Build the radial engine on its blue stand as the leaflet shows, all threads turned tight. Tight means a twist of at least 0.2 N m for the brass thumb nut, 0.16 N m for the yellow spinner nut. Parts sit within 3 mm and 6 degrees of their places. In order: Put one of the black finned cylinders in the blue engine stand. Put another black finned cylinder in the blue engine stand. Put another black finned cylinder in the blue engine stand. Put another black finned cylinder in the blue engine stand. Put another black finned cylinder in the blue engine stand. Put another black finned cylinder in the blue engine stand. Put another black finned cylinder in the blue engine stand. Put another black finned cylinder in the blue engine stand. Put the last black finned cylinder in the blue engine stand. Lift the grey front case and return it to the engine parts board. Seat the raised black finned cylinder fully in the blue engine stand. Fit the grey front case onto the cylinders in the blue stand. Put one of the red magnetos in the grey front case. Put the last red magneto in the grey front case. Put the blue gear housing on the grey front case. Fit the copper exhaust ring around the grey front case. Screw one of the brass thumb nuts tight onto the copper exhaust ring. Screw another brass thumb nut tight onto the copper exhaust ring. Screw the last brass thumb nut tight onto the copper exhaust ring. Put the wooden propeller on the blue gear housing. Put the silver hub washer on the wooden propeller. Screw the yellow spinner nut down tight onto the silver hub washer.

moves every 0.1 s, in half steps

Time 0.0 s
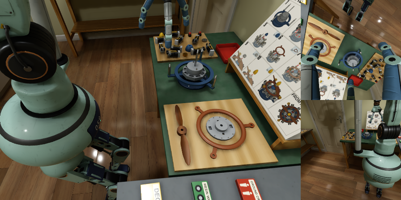C548 R510562379501600500496500600142t500418647i571541647m429541647e434466349

hold
B500501500
B501504500
B501507501
B501511501
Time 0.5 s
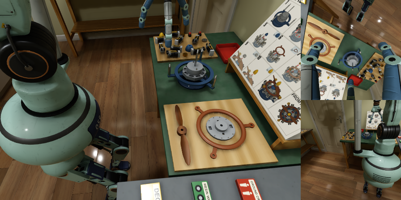C548 R510562381501600500496500600142t500418647i571541647m429541647e434466350

B502514501
B503518501
B503521501
B503524501
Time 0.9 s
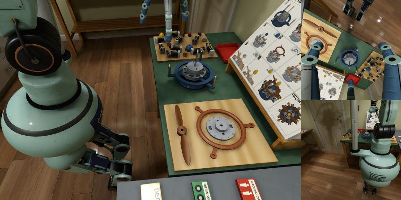C548 R510562387501600500496500600142t500418647i571541647m429541647e435466358

B504526502
B504529502
B505532502
B505533502
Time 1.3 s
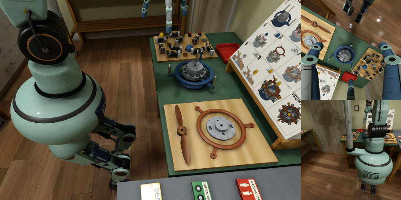C548 R512562401501600500495500600142t500418647i571541647m429541647e436466370

B505535502
B505537503
B505538503
B506538503
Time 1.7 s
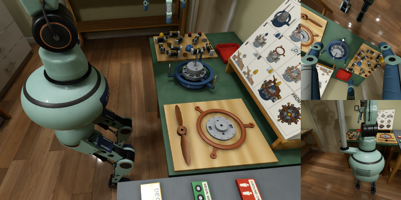C548 R513562418501600500494500600142t500418647i571541647m429541647e438466386

B506539502
B506539502
B505539502
B505538503
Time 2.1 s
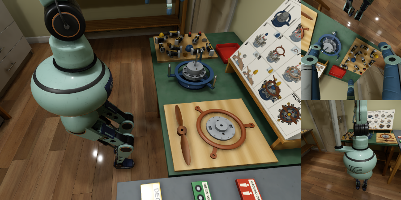C548 R514562436501600500494500600142t500418647i571541647m429541647e439466404

B505536503
B505535502
B505534502
B505532502
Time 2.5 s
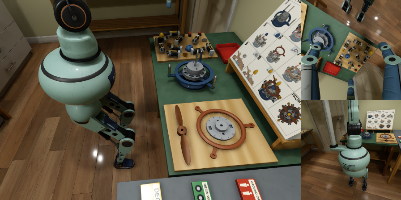C548 R515562450501600500493500600142t500418647i571541647m429541647e440466419

B505530502
B504528502
B503525502
B503522501
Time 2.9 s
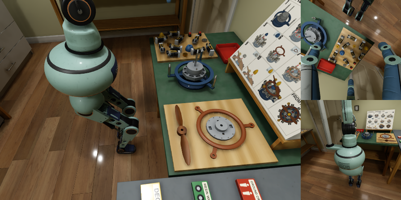C548 R515562465501600500492500600142t500418647i571541647m429541647e441466432

B503519501
B502515501
B502512501
B501509501
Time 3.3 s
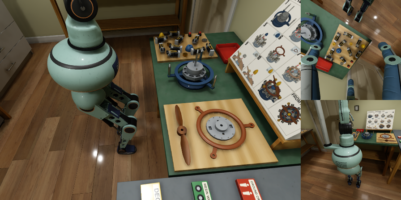C548 R516562472501600500492500600142t500418647i571541647m429541647e442466439

B501505500
hold
hold
hold
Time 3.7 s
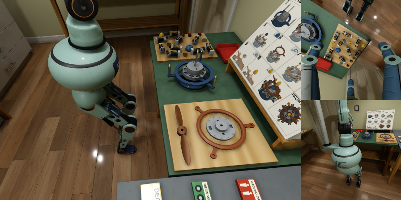C548 R516562474501600500492500600142t500418647i571541647m429541647e442466440

hold
hold
hold
hold
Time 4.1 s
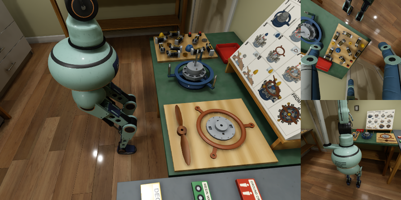C548 R516562474501600500492500600142t500418647i571541647m429541647e442466440

R510496507500496500500t500508500i493496500m507496500
R525500514500490500500t500512500i490494500m510494500
R552526529500480500500t500511500i490494500m510495500
R577558543500472500500t500509499i491495499m509495499
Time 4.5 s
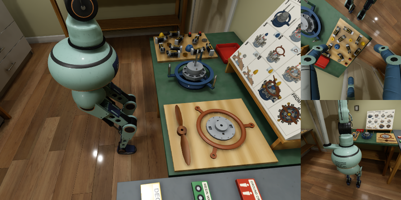C548 R524566478501600500481500598123t500430647i560535647m440535647e448468443

R589576551500468500500t500506500i491495500m509495500
R586582551500468500500t500505500i490495500m509494500
R564582540500474500500t500505500i490494500m510494500
R541584524501484499500t500507500i490494500m510494500
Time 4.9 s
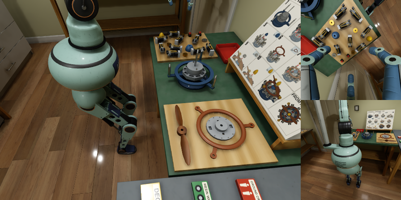C548 R540584487499600499461500592101t500437647i549528647m451528647e470476454

R520584510503492497500t500508500i490494500m510494500
R506582503t500508500i490494500m510494500
R500582500t500508500i490494500m510494500
R500582500t500508500i490494500m510494500
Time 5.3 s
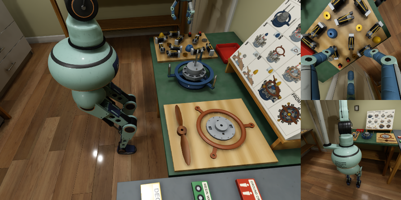C548 R542602488500600500459500591077t500447647i537521647m462521647e480483458

R499578501t500509500i489494500m511494500
R500572500t500511500i489494500m511494500
R499556499t500512500i491495500m510495500
R499536499t500512500i495497500m505497500
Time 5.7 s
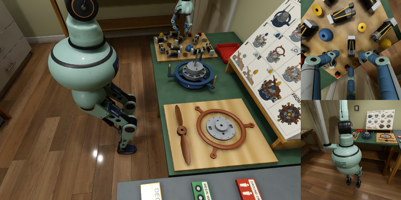C548 R541616488500600500459500591050t500460647i526515647m474515647e487489461

R500516500t500512500i497498500m503498500
R500504500t500503499i495497498m505497498
Rt500513496i481489492m519489492
Rt500505499i495497498m505497498
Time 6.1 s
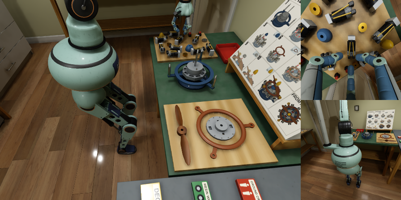C548 R541617488500600500459500591025t500472645i515509643m485509643e488490462

R500500500t500516495i485491492m515491492
R499506501t500499501i506503503m494503503
R499512501t500497502i510506504m490506504
R499524501
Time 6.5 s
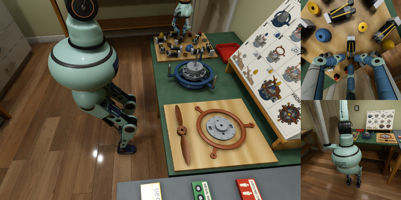C548 R541619488500600500459500591029t500475646i518510645m482510645e489491462

R499534499
R500540500
R500538500t500504500i496498500m504498500
R499528499i496498500m504498500
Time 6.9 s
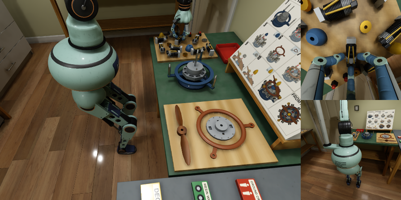C548 R541627488500600500459500591033t500475646i521512646m479512646e493495464

R497518494t500504500i496498500m504498500
Rt500504500i501500500m504498500
Rt500499500i500499500m502499500
R500500500t500505498i492495497m507496497
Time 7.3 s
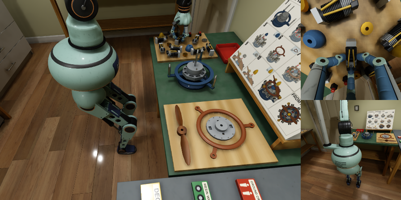C548 R541629488500600500459500591028t500477646i520512647m482510646e494496464

Rt500509496i487492494m511493494
hold
Rt500510495i487492493m510494494
R500498500t500513494i484490491m513493492
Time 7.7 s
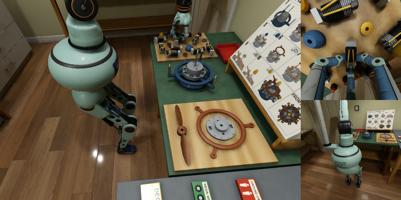C548 R541629488500600500459500591022t500480645i517511645m485508644e494496464

R501488499500502500500m513493493
R503474494500504500500i484489491
R506454476500512500500
R511436453499522501500
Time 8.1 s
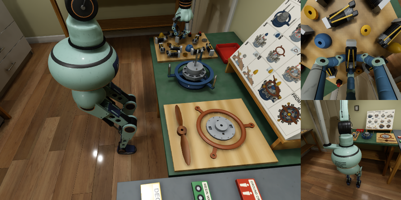C548 R542621484500600500465500594022t500480645i517511645m486508644e491493461

R517422428499534501500
R523420410501542501500t500513494i483488490m514493493
R525430401501546501500t500515493i481486488m516491491
R527444397499550501500t500517491i479485486m518490489
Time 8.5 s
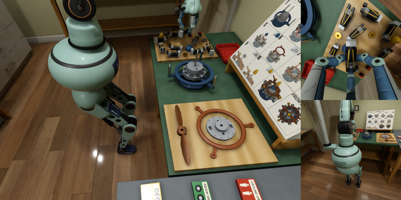C548 R546605464500600501497499600021t500480645i517510645m486508644e484484450

R527468397499550501500t500518491i477485485m519489488
R528486398499548501500
R528496401499548501500t500516493i480486488m516491491
R527500400499548501500t500517491i479485486m518490489
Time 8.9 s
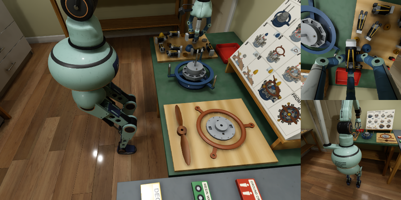C548 R552602442499600502534499594021t500480645i517510645m486508644e484484441

R527500397497548500500t500516492i481486488m516492491
R528500395497550500500t500514494i484488491m513493494
R527500397499550501500i484488490m513493493
R528502398499548501500t500516492i481486488m515492491
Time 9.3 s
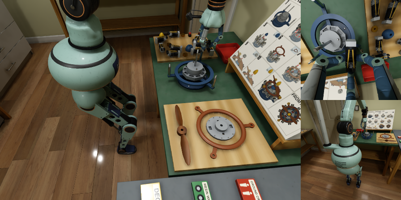C548 R558602418499600502566500575021t500480645i517510645m486508644e489487432

R527502400499548501500t500513494i485488491m512494494
R525506401497548500500t500515493i483487489m514492492
R523526413497542500500t500513494i485488491m511494494
R518544427499534501500t500515493i482487489m514492492
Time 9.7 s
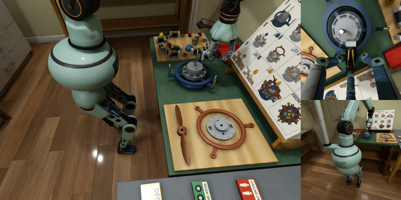C548 R563606398498600502587501549021t500480645i517510645m486508644e494494423

R514544453497522500500t500517492i480485487m516491491
R507534477499510499500t500519490i478484485m519490488
R501518493499504499500
Rt500513494i484487491m512493494
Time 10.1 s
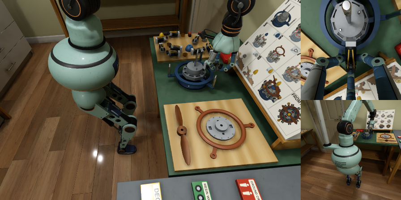C548 R564612393498600501591501542021t500480645i517510645m487508644e498500419

Ri485488491m510494495
hold
hold
R499506499501500501500
R498514496504502501500
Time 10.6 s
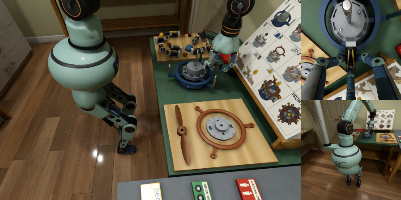C548 R564613393498600502591501542021t500480645i517510645m486508644e499500418

R500522497
R500526500501500501500
R500524500
R500520500
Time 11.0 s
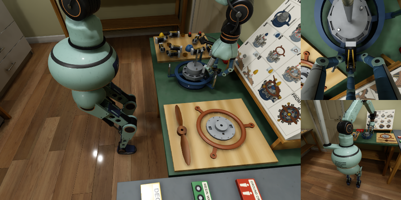C548 R564618393497600503591501541021t500480645i517510645m486508644e501503417

R497516500
R496512502
R499506501
hold
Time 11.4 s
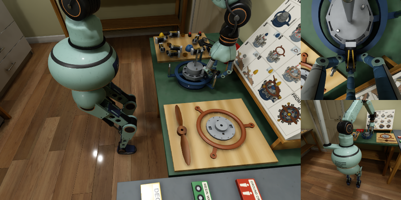C548 R564620393497600503591501541021t500480645i517510645m486508645e501504417

hold
Rt500510496i489490494m508495496
Rt500503499i496496498m503498499
Rt500499500i501500500m499501500
Rt500497500i503502500m497502500
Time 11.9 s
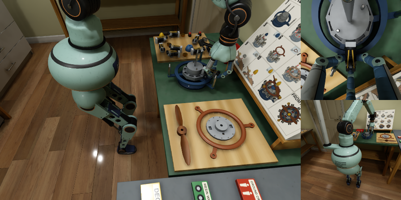C548 R564620393497600503591501541025t500478646i519511646m485509645e501504417

Rt500496500i503502500m496502500
Rm497502500
Ri502501500
hold
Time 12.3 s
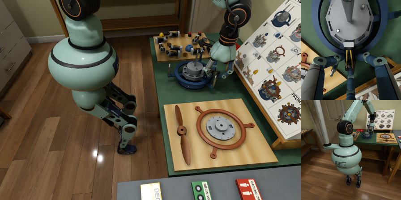C548 R564620393497600503591501541032t500475646i521512646m481511645e501504417

hold
R501498499
R503498497
R506498497
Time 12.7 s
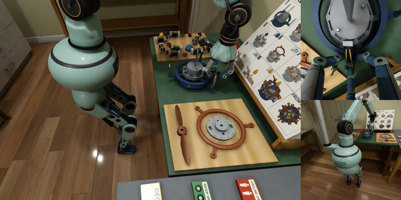C548 R564620393497600503591501541032t500475646i522513646m481511645e501504417

R507498495
R506498497t500501500
hold
hold
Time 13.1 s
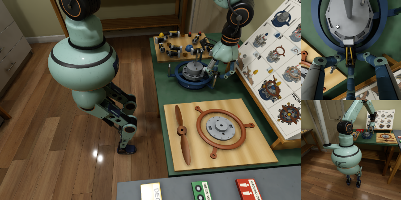C548 R565620392497600503591501541032t500475646i522513646m481511645e502505417

Rm498501500
hold
R500498500
R500486500
R500470500t500499500i501500500m499501500
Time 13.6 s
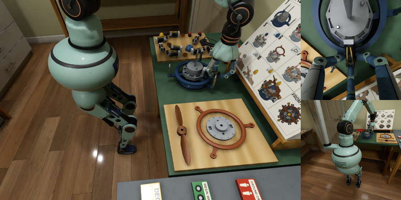C548 R565619392497600503591501541033t500475646i522513646m480512645e501504417

R497446506500504500500t500498501i501501501m498501501
R498430517500508500500m498501501
R496438545500522500500i501501501m498501501
R495458577499536501500
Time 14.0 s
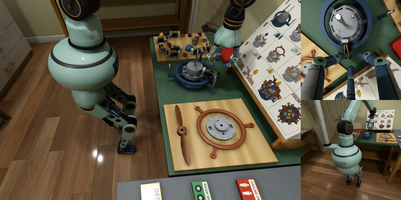C548 R565606397498600503594501533036t500474647i523513647m478513646e496497421

R493478599496546502500
R491492614497552500500
R491500616499554501500
R491500616499554501500
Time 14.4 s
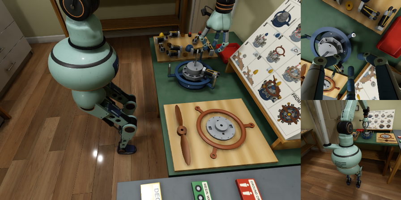C548 R563603420498600501600502497037t500473647i523514647m477513646e493491432

R491500616500556500500
R490500618499556499500
R489502615499554499500
R491506616500554500500
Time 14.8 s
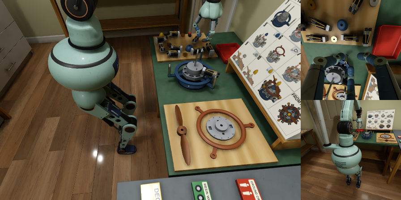C548 R561603446500600500590500457037t500473647i523514647m477513646e491489443

R492520615500556500500
R492538612500554500500
R493558602500548500500
R494566581500540500500
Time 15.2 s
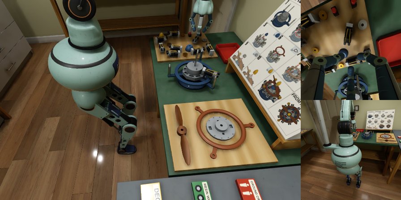C548 R559611471500600500567500425037t500473647i523514647m477513646e494493453

R495556550501526499500
R498538523501512499500
R500516506
R500506500
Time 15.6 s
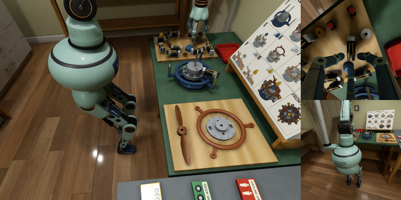C548 R559620478500600500557500418037t500473647i523514647m477513646e497498458

hold
hold
R500506500
R500516500
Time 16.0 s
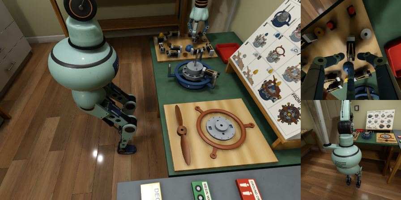C548 R559620478500600500557500418037t500473647i523514647m477513646e498498458

R500532500
R500540500t500505500i496497500m504498500
R501534501
R503520506t500505500i495497500m504498500
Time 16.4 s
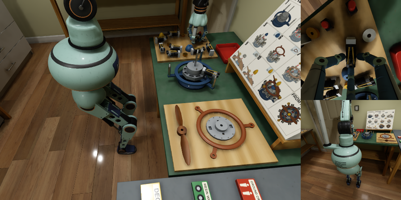C548 R559627478500600500557500418031t500477647i521512647m479512646e501502459

R502510504t500501500i495497500m504498500
Ri500500499m504498501
Rt500505498i494496497m504497498
Rt500514494i484491491m513492492
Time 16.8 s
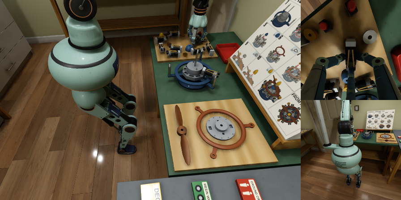C548 R559629478500600500557500418027t500478647i519511647m483510647e501503459

R500500500t500520490i477486486m520488486
Rt500515493i482488490m515492491
Rm513492493
R500490497m513493493
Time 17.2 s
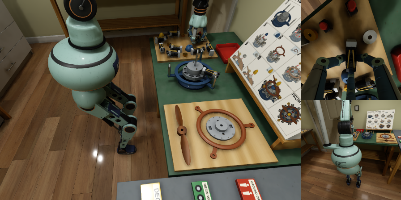C548 R559629478500600500557500418021t500481646i517511645m486509644e501503459

R495474493500504500500
R485452475499516499500
R474434452499528499500
R462428429500542500500
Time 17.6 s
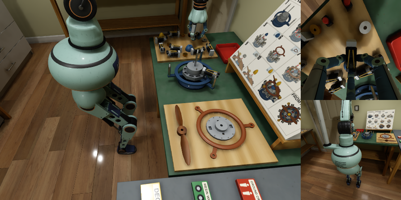C548 R556619473501600500547499412022t500480646i517511646m486509644e495495455

R452432416500552500500t500516493i481486489m515491492
R451452409500556500500t500518491i479484486m518490489
R449472407500556500500t500520490i477483484m520489488
R449488407500556500500t500518491i480484487m517491490
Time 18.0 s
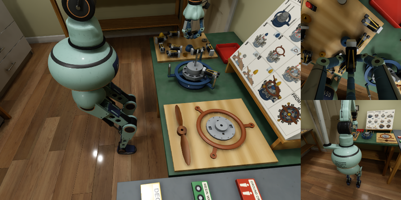C548 R546608453502600500508500400021t500481646i517511645m486508644e483483445

R449496407500556500500t500519490i478484485m518490489
R449500405500558500500t500520489i477483484m519489488
R449500407500556500500
R449500407499556501500t500520490
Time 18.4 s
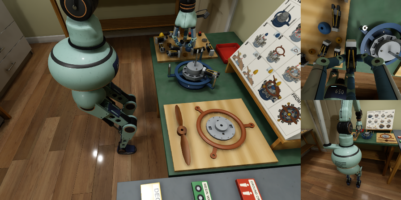C548 R535608433503600501466502406021t500481645i517511645m486509644e476478438

R451500409500556500500
R455500418500550500500
R462502432500542500500
R477512457499526501500
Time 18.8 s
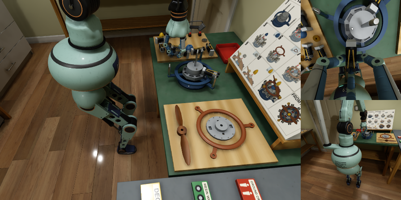C548 R525608415504600501434503425021t500481645i517511645m486509644e472476432

R489520476499514501500t500517491i480484486m516491491
R497516492t500515493i482485489m513492493
R499506499t500514493i484486490m511494494
hold
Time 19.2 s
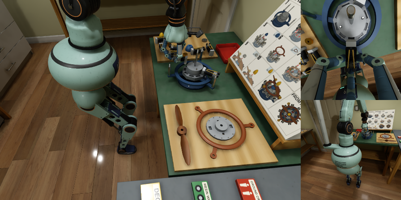C548 R523611412503600500429502430021t500481646i517511646m486509644e473477430

hold
R501514501500502497500
R503528500500502494500
R500532500
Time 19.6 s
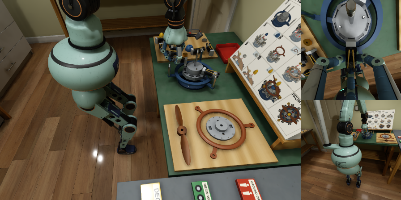C548 R523614412505600500429504430021t500481646i517510646m486509644e475478430

R500530500
R500524500
R500520500
R503516500
